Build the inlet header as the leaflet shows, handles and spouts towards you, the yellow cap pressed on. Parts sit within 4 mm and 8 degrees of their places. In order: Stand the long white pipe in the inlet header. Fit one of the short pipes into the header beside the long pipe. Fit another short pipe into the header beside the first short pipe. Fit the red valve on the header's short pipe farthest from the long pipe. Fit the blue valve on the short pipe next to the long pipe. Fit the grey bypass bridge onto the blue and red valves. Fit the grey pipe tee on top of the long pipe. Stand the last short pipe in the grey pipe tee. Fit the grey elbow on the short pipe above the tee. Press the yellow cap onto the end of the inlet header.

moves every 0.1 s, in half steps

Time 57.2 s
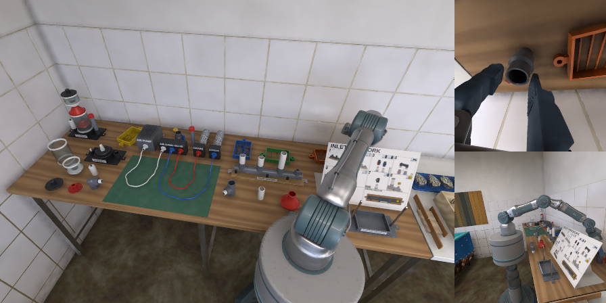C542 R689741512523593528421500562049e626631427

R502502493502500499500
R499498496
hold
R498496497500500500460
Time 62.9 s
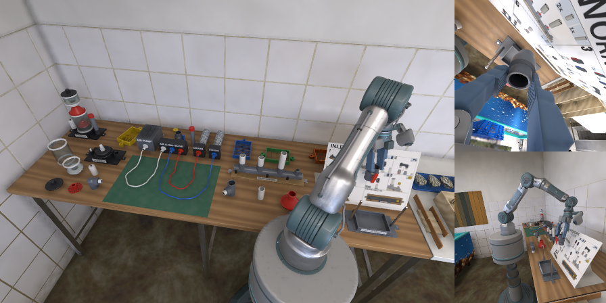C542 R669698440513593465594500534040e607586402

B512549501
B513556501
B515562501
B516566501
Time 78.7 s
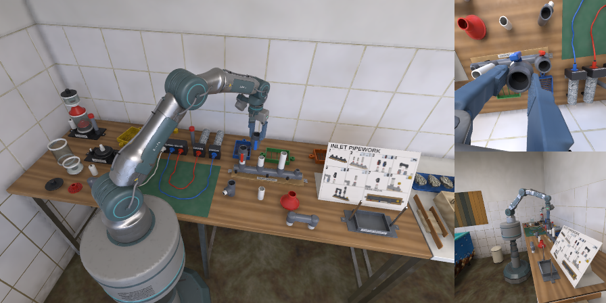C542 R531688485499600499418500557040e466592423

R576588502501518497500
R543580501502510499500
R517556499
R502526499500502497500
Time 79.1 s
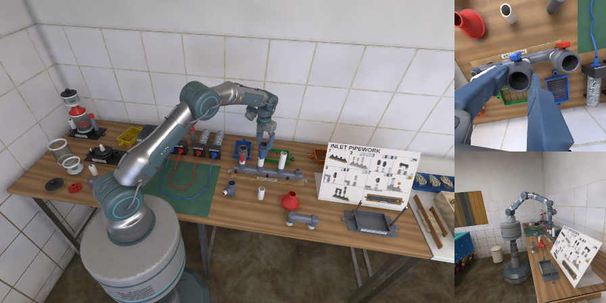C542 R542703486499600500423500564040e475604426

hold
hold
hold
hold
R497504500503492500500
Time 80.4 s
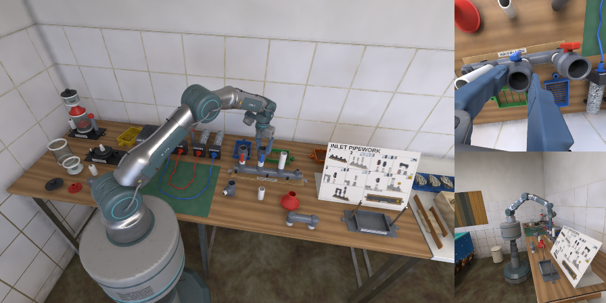C542 R542712486500600501419499559040e477608428

R496540498503500505500
R496536498
R496526498504500505500
R496524498
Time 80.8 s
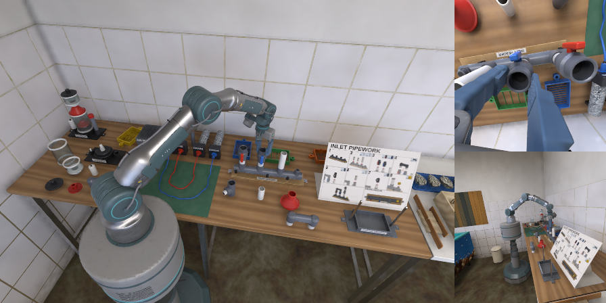C542 R542714486499600501419499559040e477610429

hold
hold
R495510496501500502500
R495498496502500499500
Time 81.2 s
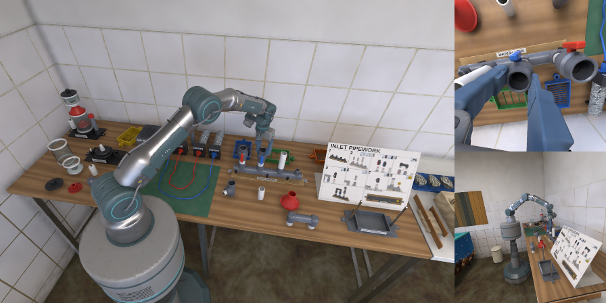C542 R542714486500600501419499559040e477610429

R495496496
R495496496502500499512
hold
hold
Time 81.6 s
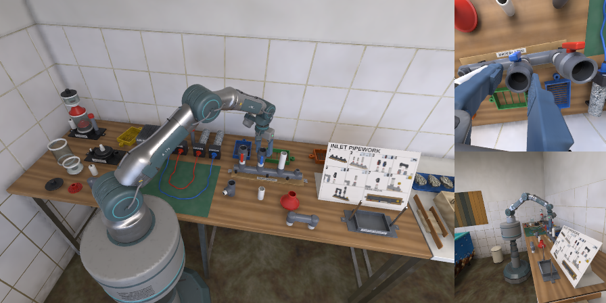C542 R542714486500600501419499559052e476608428

R498496497
hold
hold
R496488501
R494478502
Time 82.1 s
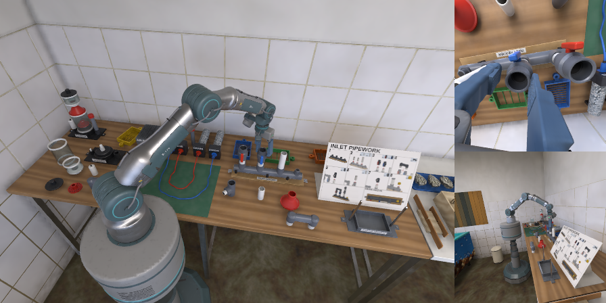C542 R541713487500600502419499559052e476607428

R494466502
R496458498
R502448489500504500500
R511446475500510500500
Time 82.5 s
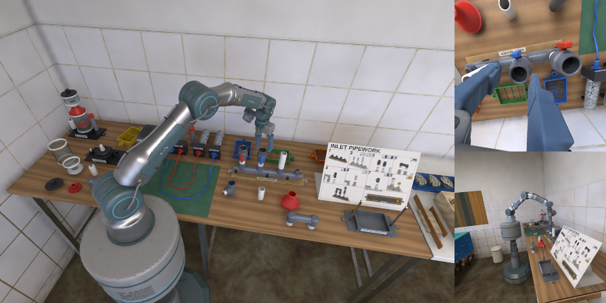C542 R542705486500600502420499560052e475604427

R530456443500522500500
R548476412498534501503
R560496392498544501500
R566512387500546500500
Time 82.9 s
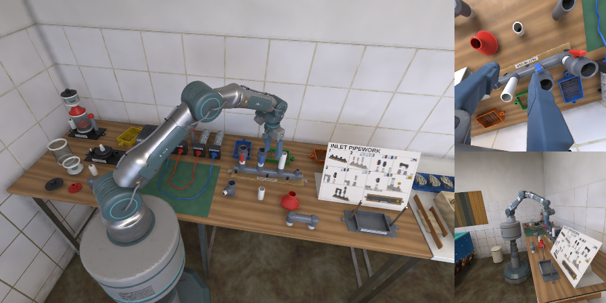C542 R552702469500600501437499578055e478600419

R564526388500546500500
R564532388500546500500
R563538388498546499500
R564540389498546499500
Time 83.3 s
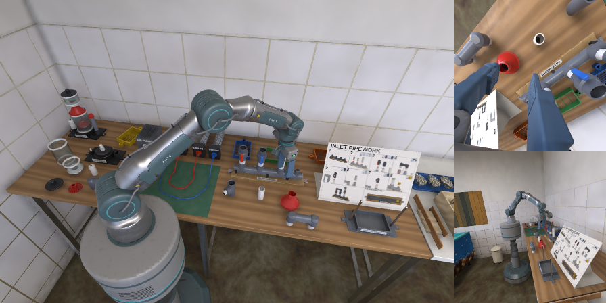C542 R565709447500600501465499594055e486603409

R561542391498544499500
R560546394498544499500
R559550395498544500500
R560554397498542500500
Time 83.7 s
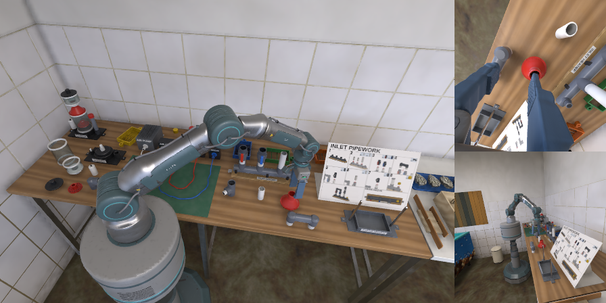C542 R577719426499600501495499600055e495610400

R557560401500540498500
R550560411500536498500
R533552438500526498500
R518538466498514498500
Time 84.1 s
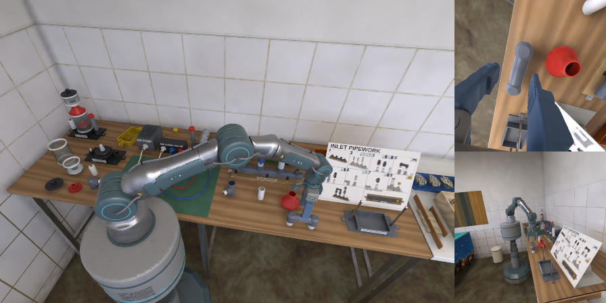C542 R586729411499600501516499599055e503622391

R506518487
hold
hold
hold
hold
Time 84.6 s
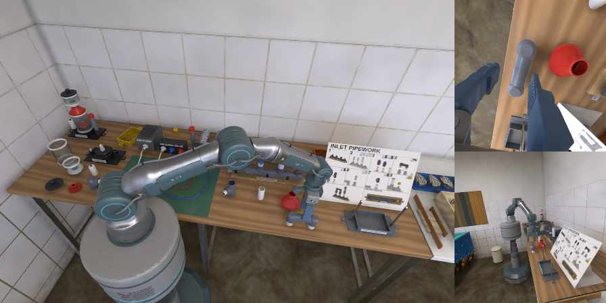C542 R587732410500600500518500598055e504624391

hold
hold
R496498501
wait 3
R503514495502502500500
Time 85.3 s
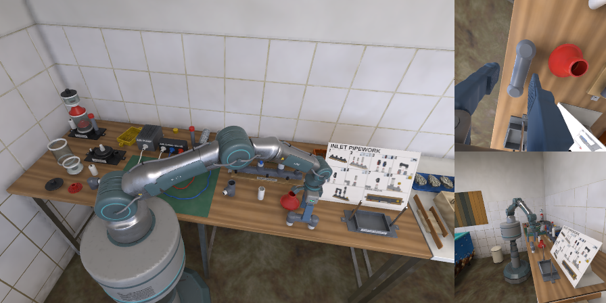C542 R587732410500600500518500598055e503624391

R505532495
R505552495
R502556498500500500494
R498552498
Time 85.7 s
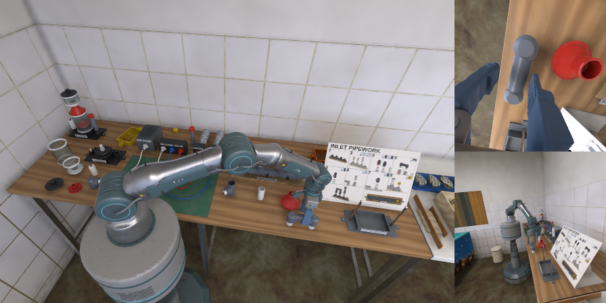C542 R588740410500600501519499598055e506631391

R498540498500500500488
R497524496
R497512492
hold
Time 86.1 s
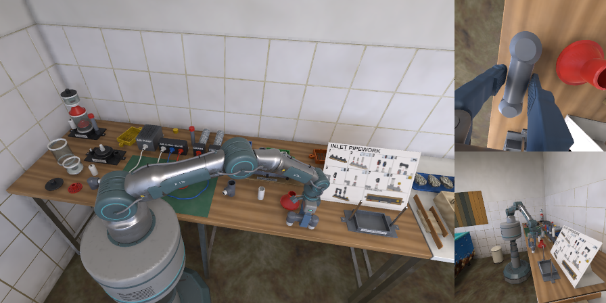C542 R588748409499600500519500598043e507635391

hold
R498498498
R498498498500500500460
R498498498500500500460
R498498498500500500460
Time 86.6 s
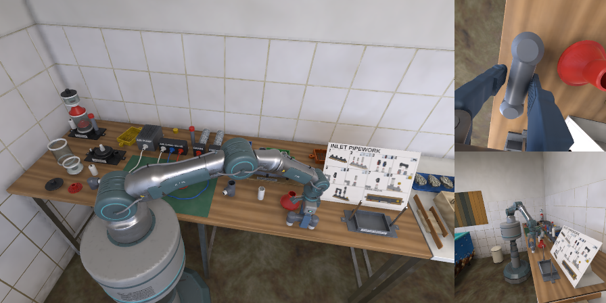C542 R588748409499600500519500598041e507635391

R496498499500500498460
hold
R498498498500500500500
hold
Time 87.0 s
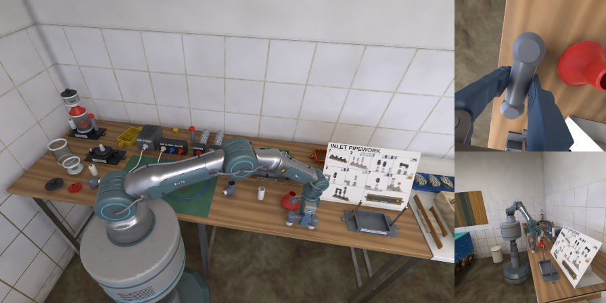C542 R588748409500600500519500598033e507635391

hold
hold
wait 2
R496478501
R494456503
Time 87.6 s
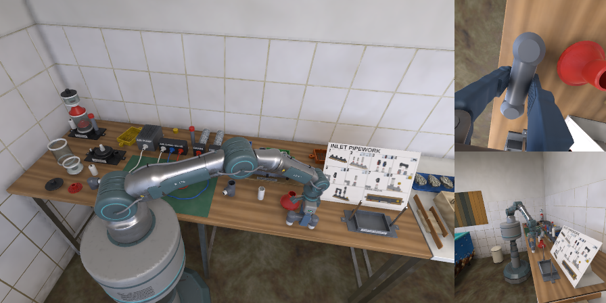C542 R588746409500600500519500598033e507635391

R485420519
R472396536
R456386559
R445394575
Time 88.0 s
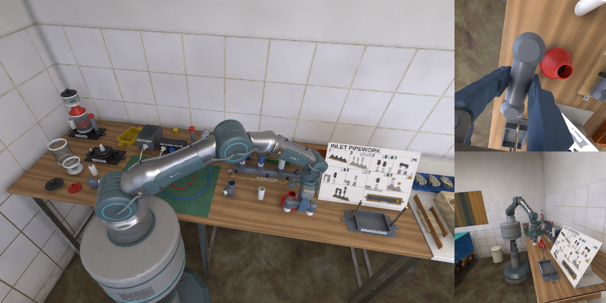C542 R582727417500600500519500598033e501620394

R437408589
R434418596
R431426600500498500500
R429432602
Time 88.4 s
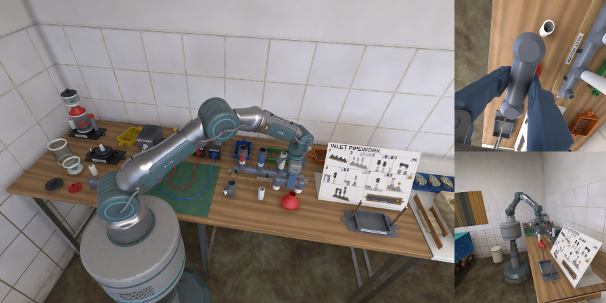C542 R571713434500600500519500598033e491606402

R425436605
R425442605
R425446606
R425452606
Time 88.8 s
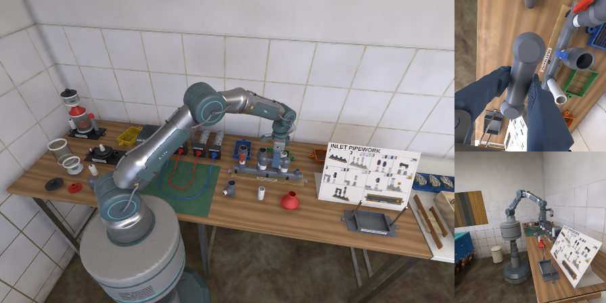C542 R555701459501600500518500598033e480598411

R424456609
R424462609500498500500
R425470608
R430480601
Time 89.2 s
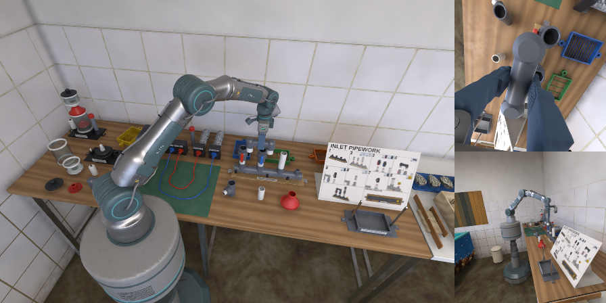C542 R540694481501600499517500598033e472596421

R445496576
R465508546
R484508517
hold
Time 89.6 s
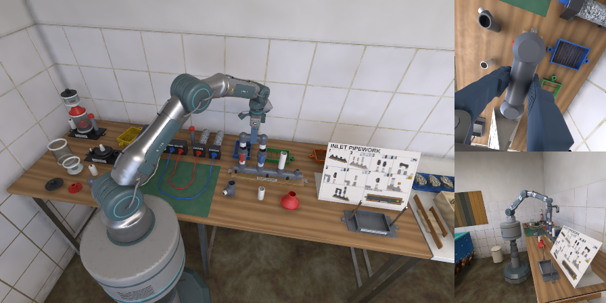C542 R534696490501600500517500598033e469598427

hold
hold
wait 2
R497498496
hold
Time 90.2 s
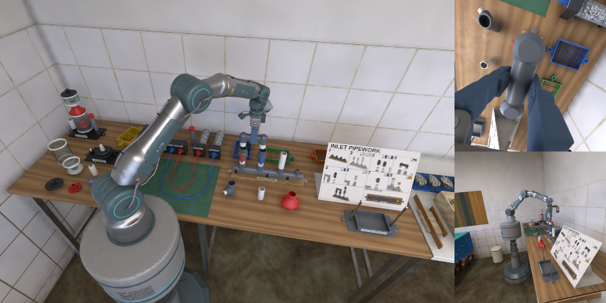C542 R534696490500600500517500598033e469598427

R499496494
hold
hold
hold
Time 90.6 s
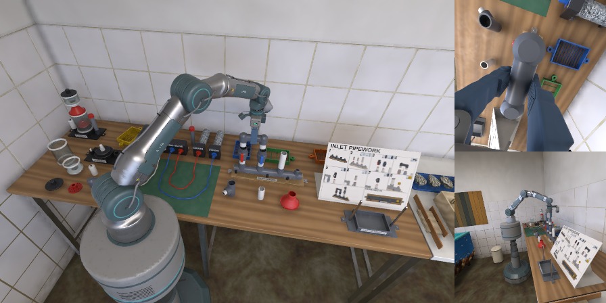C542 R534696489500600500517500598033e469598427

R500506498500498502500
R502514498502496502500
R502518498
R499514496
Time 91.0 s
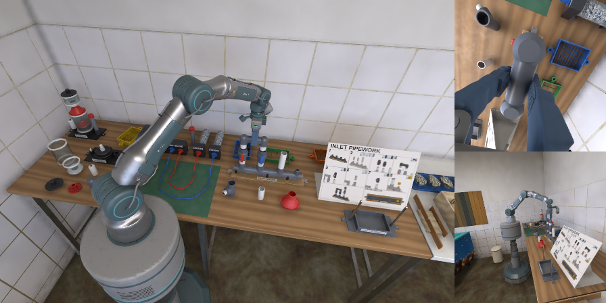C542 R535699490500600501516499599033e470599427

R497516496502500500500
R497522496
R498528498502502500500
R498534498
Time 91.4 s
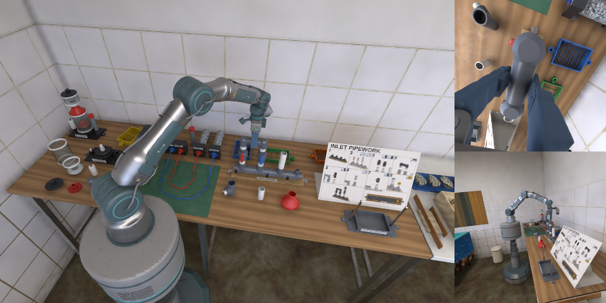C542 R535702489500600501516499599034e471600427

R498538498
R498536498504500501500
R498530498504500501500
R498524498
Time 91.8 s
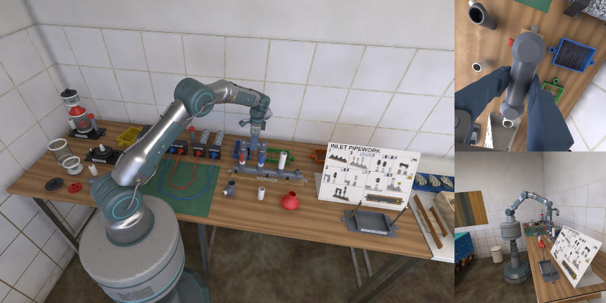C542 R535706489500600501517499599033e472602428

hold
hold
R498510500502500500500
R498498498498500500500
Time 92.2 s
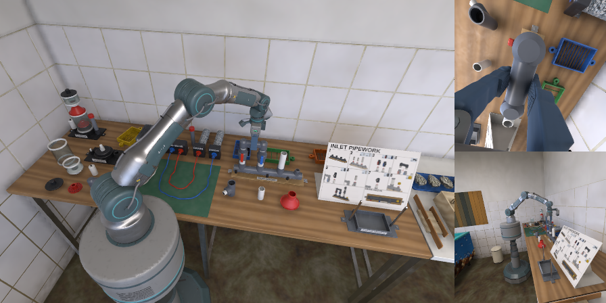C542 R535706489500600501517499599033e472603429

R498496498
R495496497500500500514
R495496497502500500500
hold
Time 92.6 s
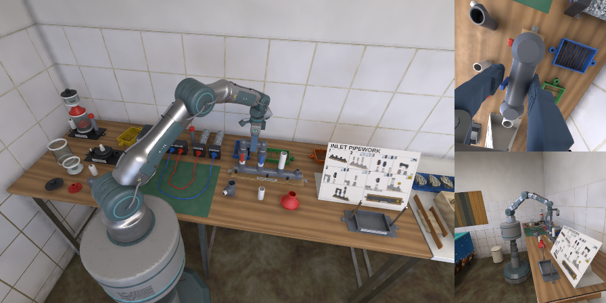C542 R535706490499600500517500599047e471602429

hold
hold
hold
R498488500
R499476504
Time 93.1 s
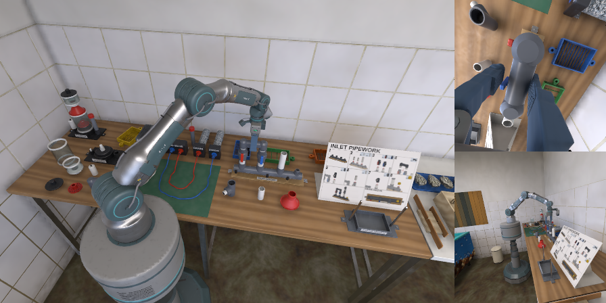C542 R534705490499600500517500599047e471602429

R499448504
R498424500500498500500
R492414489500488502500
R484424478500472502503
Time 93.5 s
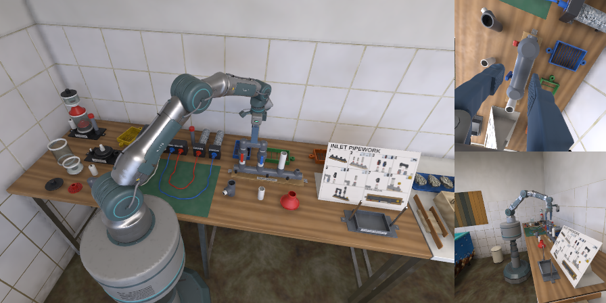C542 R534691490499600500512500599047e469598427

R475446465501452504503
R467468456500436506506
R461488449498426508500
R461498448497424508507
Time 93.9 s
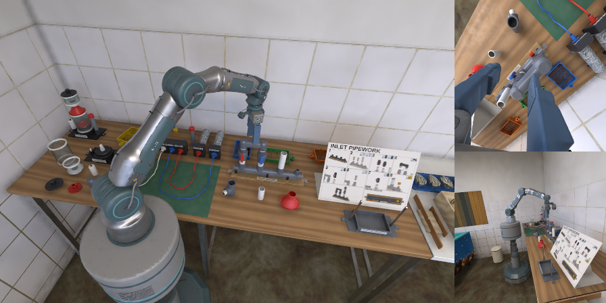C542 R529686483496600499474500597053e465589421

R461506447496424507500
R461512448497424507503
R459518448496424507500
R460522448495424506500
